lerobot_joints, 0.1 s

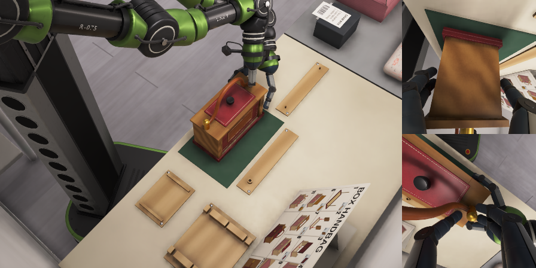R joints -53 41 33 -30 -100 -48, 457 184 962, 0 0 -100, -22 98 0, 24, tips 0 -21 145, 12 20 147, -12 21 147. L joints 23 15 41 69 -73 125, 456 182 872, -27 -76 -59, 94 -33 0, 114, tips 0 66 146, 12 -65 146, -12 -65 147. Torso joints 836. Base. Camera 551 -636 2039, -15 48 -86, 97 24 -4
{"right_j1.pos": -52.7, "right_j2.pos": 41.0, "right_j3.pos": 32.8, "right_j4.pos": -29.9, "right_j5.pos": -100.2, "right_j6.pos": -48.2, "right_grip.pos": 19, "right_thumb_x.pos": 0.0, "right_thumb_y.pos": -21.0, "right_thumb_z.pos": 145.5, "right_index_x.pos": 11.5, "right_index_y.pos": 20.2, "right_index_z.pos": 146.8, "right_middle_x.pos": -11.5, "right_middle_y.pos": 20.8, "right_middle_z.pos": 146.8, "left_j1.pos": 22.7, "left_j2.pos": 15.2, "left_j3.pos": 41.0, "left_j4.pos": 69.0, "left_j5.pos": -72.6, "left_j6.pos": 125.4, "left_grip.pos": 91, "left_thumb_x.pos": 0.0, "left_thumb_y.pos": 66.4, "left_thumb_z.pos": 145.7, "left_index_x.pos": 11.5, "left_index_y.pos": -65.0, "left_index_z.pos": 146.2, "left_middle_x.pos": -11.5, "left_middle_y.pos": -65.2, "left_middle_z.pos": 146.6, "t1.pos": 835.5, "forward.pos": 0.0, "left.pos": 0.0, "turn_left.pos": 0.0}

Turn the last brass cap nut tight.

{"right_j1.pos": -52.6, "right_j2.pos": 38.8, "right_j3.pos": 39.6, "right_j4.pos": -30.5, "right_j5.pos": -104.3, "right_j6.pos": -50.6, "right_grip.pos": 19, "right_thumb_x.pos": 0.0, "right_thumb_y.pos": -20.8, "right_thumb_z.pos": 145.3, "right_index_x.pos": 11.5, "right_index_y.pos": 19.9, "right_index_z.pos": 146.7, "right_middle_x.pos": -11.5, "right_middle_y.pos": 20.3, "right_middle_z.pos": 146.7, "left_j1.pos": 24.0, "left_j2.pos": 15.4, "left_j3.pos": 42.4, "left_j4.pos": 68.0, "left_j5.pos": -74.1, "left_j6.pos": 126.5, "left_grip.pos": 91, "left_thumb_x.pos": 0.0, "left_thumb_y.pos": 66.3, "left_thumb_z.pos": 145.8, "left_index_x.pos": 11.5, "left_index_y.pos": -65.4, "left_index_z.pos": 146.2, "left_middle_x.pos": -11.5, "left_middle_y.pos": -65.5, "left_middle_z.pos": 146.9, "t1.pos": 835.5, "forward.pos": 0.0, "left.pos": -0.1, "turn_left.pos": 0.0}
